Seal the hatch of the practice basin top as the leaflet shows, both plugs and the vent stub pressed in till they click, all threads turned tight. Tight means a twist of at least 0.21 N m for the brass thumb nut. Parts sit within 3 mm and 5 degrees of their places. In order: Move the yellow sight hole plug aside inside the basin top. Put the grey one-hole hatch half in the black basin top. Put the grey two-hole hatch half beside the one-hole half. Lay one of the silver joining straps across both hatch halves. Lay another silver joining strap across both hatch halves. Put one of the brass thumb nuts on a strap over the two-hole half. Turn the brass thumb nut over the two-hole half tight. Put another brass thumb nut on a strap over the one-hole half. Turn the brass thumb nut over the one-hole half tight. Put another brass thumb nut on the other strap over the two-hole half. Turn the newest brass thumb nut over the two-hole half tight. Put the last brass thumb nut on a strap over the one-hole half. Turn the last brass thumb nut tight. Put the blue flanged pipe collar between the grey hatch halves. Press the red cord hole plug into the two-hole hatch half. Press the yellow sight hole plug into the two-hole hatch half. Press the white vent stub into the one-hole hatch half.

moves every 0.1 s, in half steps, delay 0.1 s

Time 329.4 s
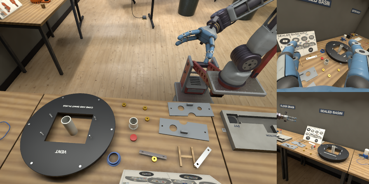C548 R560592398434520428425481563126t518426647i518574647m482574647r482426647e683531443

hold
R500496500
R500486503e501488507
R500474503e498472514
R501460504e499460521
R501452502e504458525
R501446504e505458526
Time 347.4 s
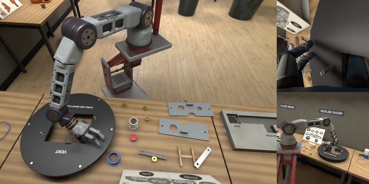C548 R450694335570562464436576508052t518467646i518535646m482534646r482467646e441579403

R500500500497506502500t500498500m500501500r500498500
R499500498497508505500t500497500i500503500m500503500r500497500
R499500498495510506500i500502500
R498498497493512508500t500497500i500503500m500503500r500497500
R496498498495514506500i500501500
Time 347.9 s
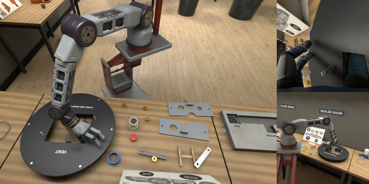C548 R450694335564563457433574509058t518464647i518538646m482538646r482464646e442575404

R493498498494516505500t500496500i500502500m500503500r500496500
R492500499490520503500t500498500i500501500r500498500
R492500499487522503500t500496500i500503500m500504500r500496500
R492500496487524503500m500502500
R488500494490524503500t500498500m500501500
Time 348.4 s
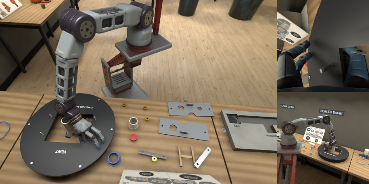C548 R448694334554561441433573514065t518459647i518540646m482542646r482459647e441571405

R486500495493524501500
R485500494495524497500m500499500
R484500492497526492500
R483500491499524493500
R484498492498522494500
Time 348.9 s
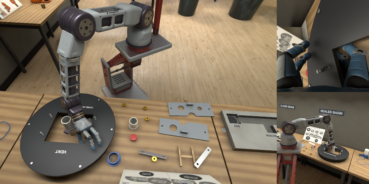C548 R443694332541557429439575525066t518459647i518541646m482542646r482459647e441571406

R491498495498514497500
hold
hold
hold
R502500516501492502500
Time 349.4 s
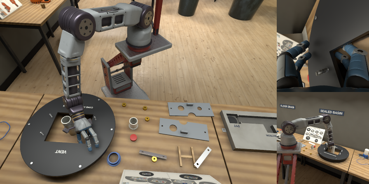C548 R442693331538556426442577528066t518459647i518541646m482542646r482459647e441571406

R503498533501486504500
R502496542502482506500
R502498542501480504500
R504498540501478504500
R505500542498478504500
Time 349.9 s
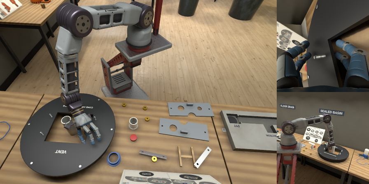C548 R443693340546558433435574519067t518459647i518541646m482542646r482459647e438568409

R505498542498478504500
R503500543498476501500
R504498540498474501500
R505500539497474500500
R507498538499474498500
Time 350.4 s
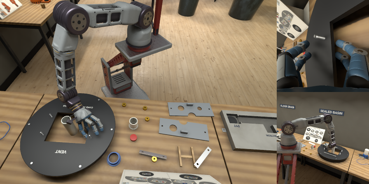C548 R445693351558558442431573504067t518459647i518541646m482542646r482459647e433568413

R507500535499474498500
R505498532498474497500
R505500526498474497500t500502500i500498500m500498500r500502500
R503500523496474495500t500503500i500495500m500495500r500505500
R502502519496476495500t500508499i500488499m500488499r500512499
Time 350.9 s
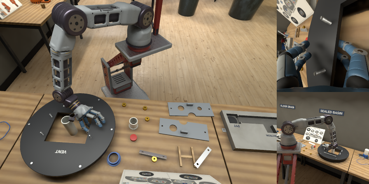C548 R447692359571555456434574486064t518460647i518540646m482540646r482460647e431571415

R499502511496484495500t500502500i500498500m500498500r500502500
Rt500499500i500503500m500503500r500497500
R500500500500498500500m500506501
hold
Rt500501500i500500501m500499500r500501500
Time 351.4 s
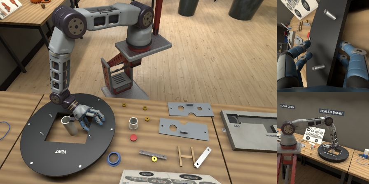C548 R447692361575553460437575481062t518461646i518539646m482539647r482461646e430573415

R504502499498494497500t500501500i500499500r500501500
R507502499496488495500
R510502500495486494500i500499500
R507500499496486495500
R507502499498486494500
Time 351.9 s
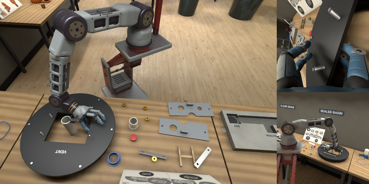C548 R449693361580549466441576473060t518462646i518538647m482538646r482462646e430577413

R510502500498488494500
R510502500498490494500
R510502500
R509502498499494498500
R509500498499494498500
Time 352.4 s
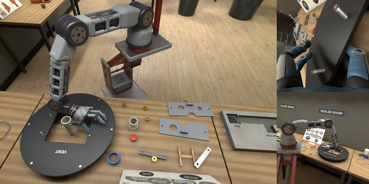C548 R451693361584546472446578467060t518462646i518538647m482538646r482462646e431581412

R509502498498494497500
R510502500498494497500
hold
hold
hold
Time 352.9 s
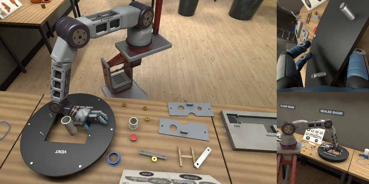C548 R453693361586544475449578464060t518462646i518538647m482538646r482462646e432583411

R503500500503502498500t500498500i500503500m500502500r500498500
R503500500505504496500r500499500
R503502500506506498500t500496500i500506500m500505500r500496500
R504502499504508499500i500506500
R503502498504510502500i500507500
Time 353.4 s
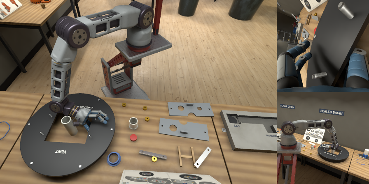C548 R453693361586544472449580468063t518459646i518538646m482541646r482459646e432582411

R501502494505512503500i500508500
R497502492505514503500i500509500
R494502489504514505500i500510500
R494504489504512505500i500511500
R494502489504512505500i500512500
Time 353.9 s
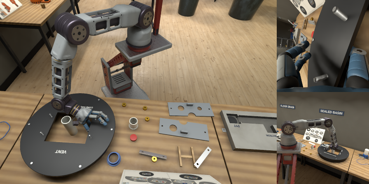C548 R452693359581548465443579477064t518458646i518538646m482542646r482458646e432578411

R494502489504514505500i500513500
R495502487505516506500i500514500
R495502487506516505500i500515500
R492502486506516505500
R492504486505516506500i500516500
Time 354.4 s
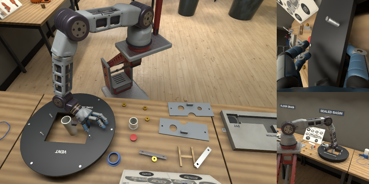C548 R451693355573553457437577487065t518458646i518539646m482542646r482458646e433574412

R495504487505514506500i500517500
Ri500517500
R499504496503504500500i500518500
Ri500518500
Ri500519500
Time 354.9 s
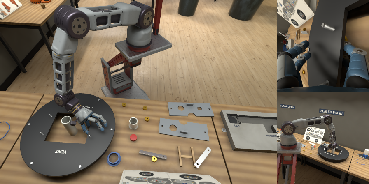C548 R450693354569556453435575493065t518458646i518540646m482542646r482458646e434572411

hold
R500500500499500496500i500520499
R498496501495498491500i500520499
R498498501i500520499
R500502500498498494500i500517499
R506504501495492491500
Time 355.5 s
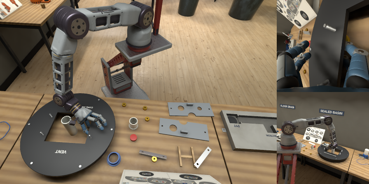C548 R450692354572551453438578490072t518458646i518546647m482542646r482458646e433573412

R510506500493486485500i500514499
R516508500496484485500i500512499
R516510500499488488500i500511499
R514510502i500510499
hold
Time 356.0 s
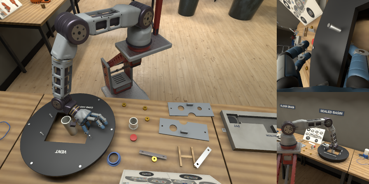C548 R452692354579544458445581481071t518458646i518545646m482542646r482458646e432579411

R506512501505498496500i500510500
R503514498506498495500
R504514499i500511500
R506512501503500498500
R501510502506504498500
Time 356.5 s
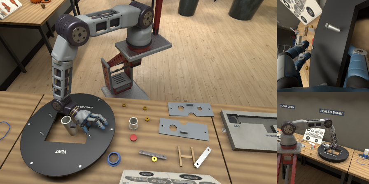C548 R452693354580544458446582482066t518458646i518540646m482542646r482458646e432580411

R497508502510508500500i500516500
R494506502510510500500i500517500
R491506502510510503500i500519500
R488506501509510505500
R487506500512510509500i500522499
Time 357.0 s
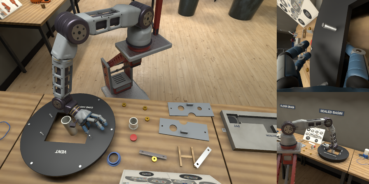C548 R450693354575548455443581490064t518458646i518538647m482542646r482458646e432577412

R490506500511510511500i500522499
R490506500511510514500
R487506503511510514500i500523498
R487506503508508514500t500499500i500520499m500501500r500499500
R488498504505506513500t500496500i500497500m500504500r500496500
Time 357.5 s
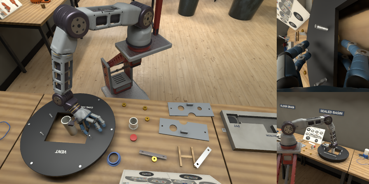C548 R447694354566560454434575502085t518458646i518559646m482543646r482458646e434570412

R490496503504506512500i500489501
R490498503506506511500i500488501
R485500504506504511500i500492500
R484502505505504509500
R482502504503506510500
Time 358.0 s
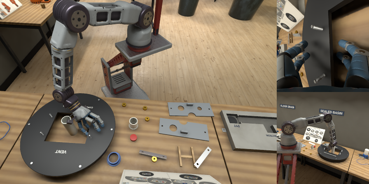C548 R443694355558568454427568508077t518454646i518547646m482546646r482454646e435565413

R484502502503506510500
R485502504505506509500t500498500i500501500m500502500r500498500
R487500505505506509500t500496500i500503500m500504500r500496500
R491498505505506509500
R494498502i500503500
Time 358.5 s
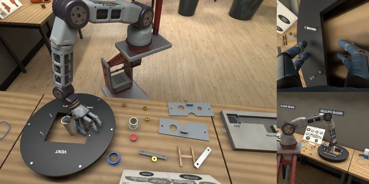C548 R439694356549574453422561515081t518451646i518548646m482549646r482451646e436561414

hold
hold
hold
R511494501498494501500t500501500i500499500m500499500r500501500
R520488502500488503500t500503500i500498500m500498500r500502500
R521484504500484503500t500504500i500496500m500496500r500504500
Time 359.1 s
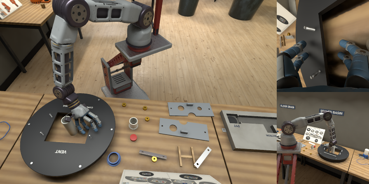C548 R440693357549574455421560513083t518451646i518550646m482550646r482451646e437560413

R516488505501484502500t500512500i500484500m500484500r500516500
R516492508498482497500t500501500i500497500m500498500r500502500
R515500509495480491500t500504500i500490500m500490500r500510500
R510506510493480485500i500501500m500501500r500499500
R505510509492482481500m500499500
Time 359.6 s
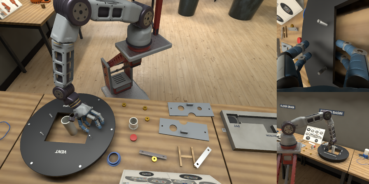C548 R445691359558572462422562499066t518457647i518540646m482540647r482460647e436562413

R506508508496486478500i500502500
R509506508497488477500t500501500i500498500m500498500r500502500
R512506506500490474500t500505500i500496500m500496500r500504500
R509508505502494473500t500509499i500487498m500487498r500513498
R512508503505498474500t500501500i500499500m500499500r500501500
